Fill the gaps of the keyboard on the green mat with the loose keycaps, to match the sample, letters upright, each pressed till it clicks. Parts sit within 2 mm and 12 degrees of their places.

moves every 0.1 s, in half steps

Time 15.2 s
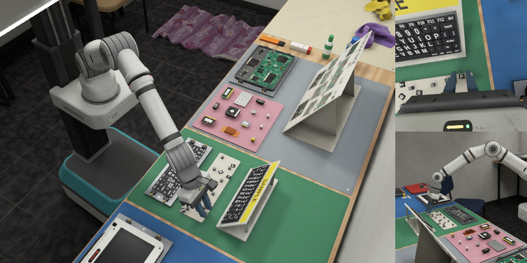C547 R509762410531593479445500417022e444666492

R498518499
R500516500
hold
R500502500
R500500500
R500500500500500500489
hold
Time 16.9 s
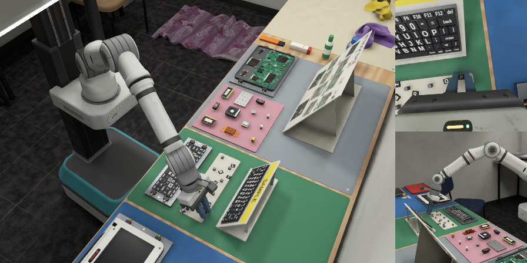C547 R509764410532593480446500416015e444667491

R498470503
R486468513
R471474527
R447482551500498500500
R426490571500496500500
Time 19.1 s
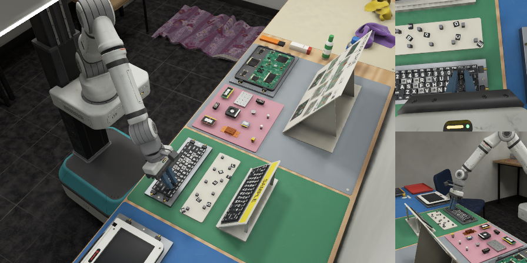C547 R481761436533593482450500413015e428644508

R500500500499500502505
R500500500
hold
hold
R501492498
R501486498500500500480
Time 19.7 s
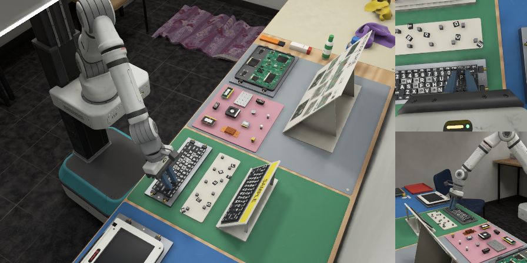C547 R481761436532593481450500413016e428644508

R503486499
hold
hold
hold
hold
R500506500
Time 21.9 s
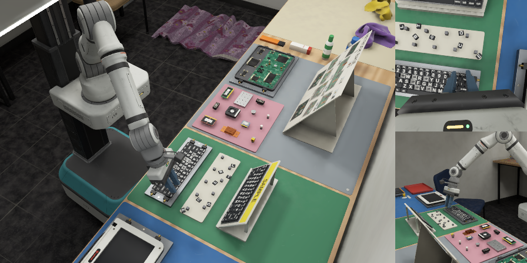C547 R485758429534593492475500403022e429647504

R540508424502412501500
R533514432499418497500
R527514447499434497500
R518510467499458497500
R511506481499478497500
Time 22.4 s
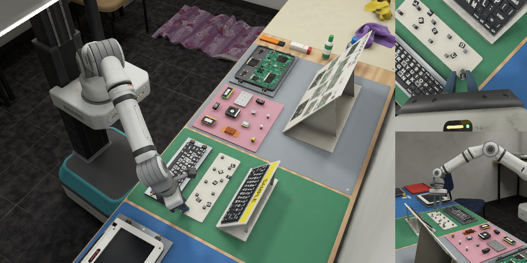C547 R492761415534593513532501405022e435667486

hold
hold
hold
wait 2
R499508502500498500500
R499516502
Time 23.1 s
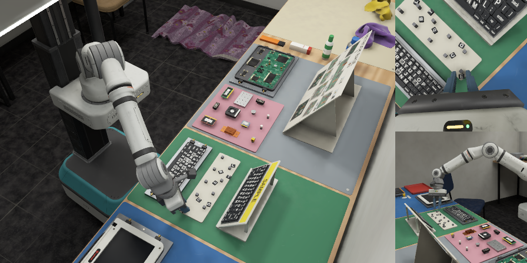C547 R492761415535593513534500406022e435668485

R497520501
R498514499
R500508500
hold
R500500500
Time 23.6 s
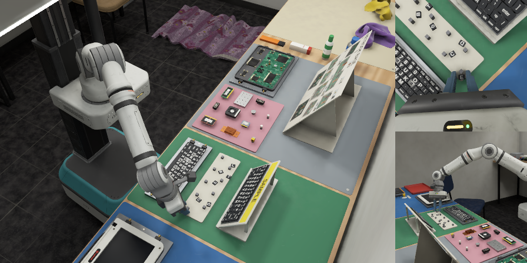C547 R492765415535593513534501406022e435670484

R500498500500500500489
hold
hold
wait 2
R498500499500500500496
hold
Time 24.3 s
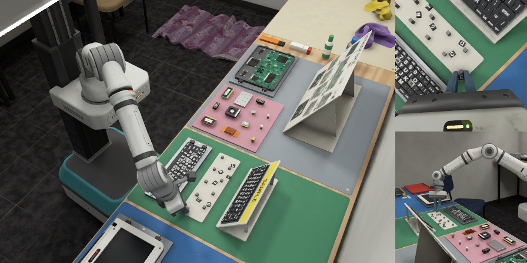C547 R492764415535593513534501406015e435670484

hold
hold
R500496500
R500490500
R500478500
R500470504
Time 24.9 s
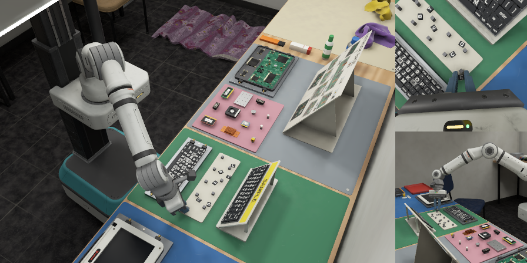C547 R492762415535593513534500406015e435669484

R502468517500508500500
R503474536501518503500
R506480567501536503500
R508490593501550503500
R510498613499560502500
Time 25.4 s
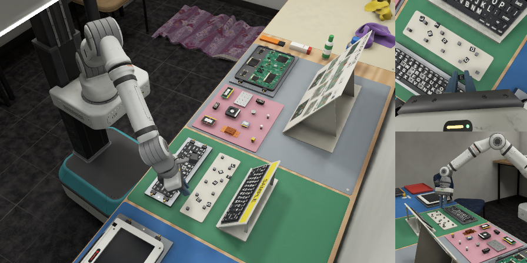C547 R493757430536593503507501400015e434656496

R510506618499562502500
R510510618500562500500
R508510614501560498500
R506510597501552498500
R506508576501540498500
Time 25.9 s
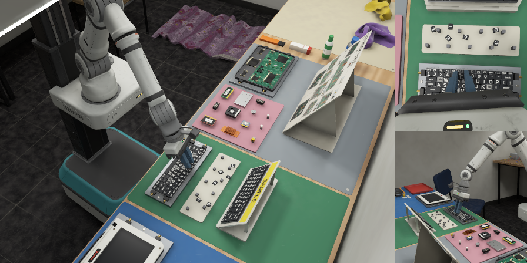C547 R495759455533593486461500408015e433641518

R504506546501526498500
R503502524501514498500
hold
hold
hold
hold
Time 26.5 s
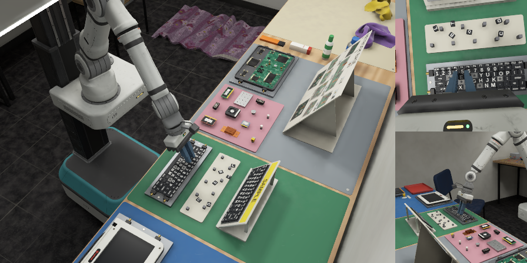C547 R496759462532593482449501414015e433639522

hold
R500504500
R500508500499498502500
R500510500
R500508500
hold
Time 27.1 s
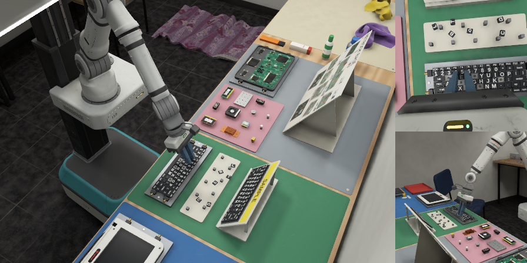C547 R496761462531593482450500413015e434639521

R500502500500500500510
R500500500500500500505
hold
hold
hold
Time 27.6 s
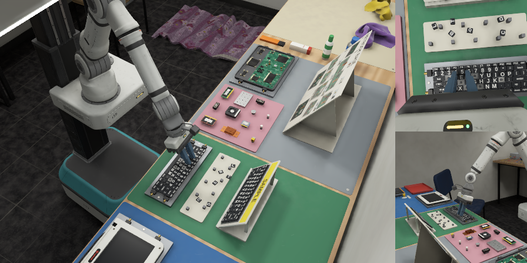C547 R496761462531593482450500413020e434639521

R501492498
R501486498500500500480
R501488498
hold
hold
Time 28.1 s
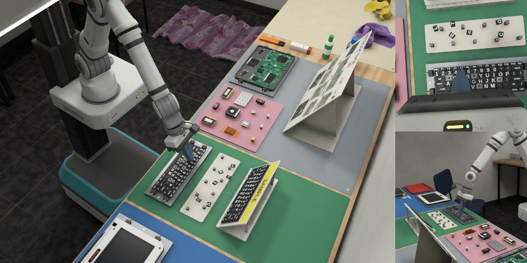C547 R496760461531593482450500413000e433639522

hold
R500498500
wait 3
R500506500
R500512500
R500514500
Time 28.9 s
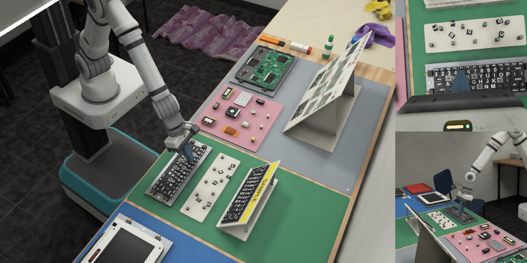C547 R496761461531593482450500413000e434639521

R500510500
R499510502
hold
R499512502
hold
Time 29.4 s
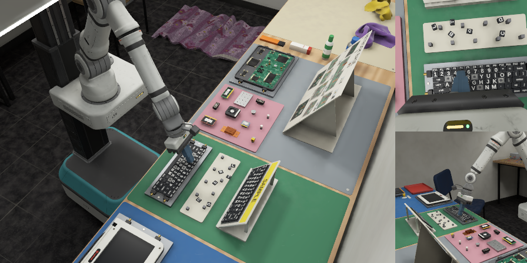C547 R496761461532593481450500413000e434640521

hold
R500506500
R502500501502500501519
R504490500
R512480500500498500500
R536476497500492500500
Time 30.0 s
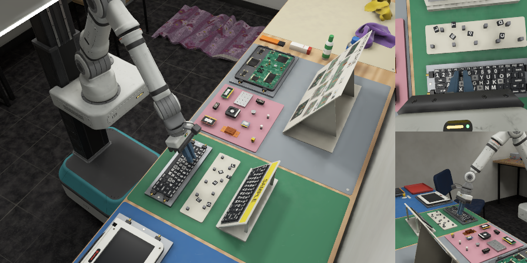C547 R498759461532593482451500413014e434639522

R563482494500486500500
R592494491500482500500
R606502490500480500500
R613508490501478498500
R611512490501478498500
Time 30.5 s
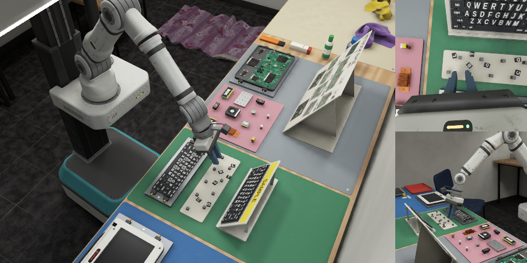C547 R519758459534593487464500407019e445647517

R593512492499482497500
R574510495498486499500
R544506495498490499500
R524502497
hold
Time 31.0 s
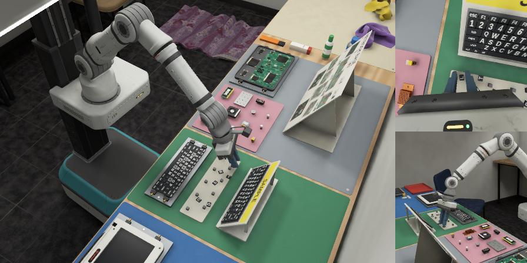C547 R536761458535593491475500403019e454655514

R502498501501500498500
hold
hold
hold
R498508499
R498516499498498499500
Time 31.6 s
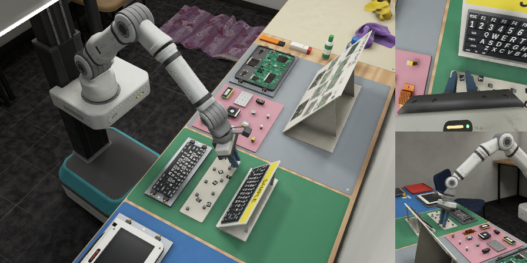C547 R536761458536593491475501403019e454655513

R498520499
R500516500
hold
hold
hold
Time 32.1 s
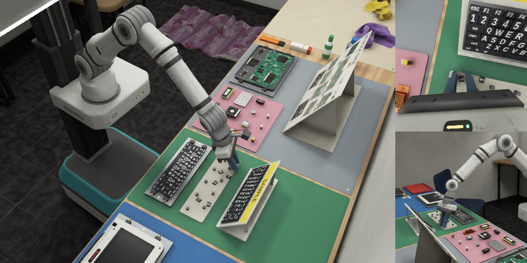C547 R536764458536593491476500403019e455656513

R500500500500500500490
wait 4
R500500500500500500497
hold
hold
R499494502
R499490502
